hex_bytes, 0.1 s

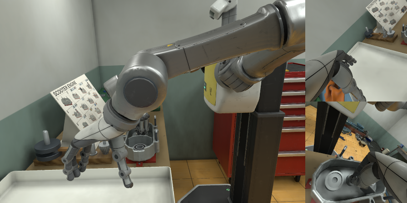R -64 404 837, 1 100 -1, 86 -1 -51, 0, tips 17 39 135, 18 58 134, 7 47 80, -11 43 71. L -114 274 382, 0 100 0, 94 0 -34, 104, tips 9 10 133, 25 -112 135, 6 -113 135, -11 -113 131. Base. Camera 1243, -1 30 96, 100 4 0

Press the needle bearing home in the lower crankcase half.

7F281B7327D3800800FFF80080080080080D7F3800800800800800800800800800800800800000800800800800800800800800800800800800800800800
